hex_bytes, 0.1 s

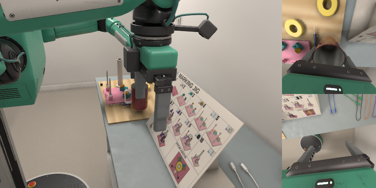R 19 195 341, 0 100 0, 27 0 -96, 110. L 2 448 932, 1 100 1, 14 1 -99, 87. Base. Camera 579, 1 44 90, 100 -2 0

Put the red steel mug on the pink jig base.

8008008008008008000008087B47E88077FC7F04A8800800800
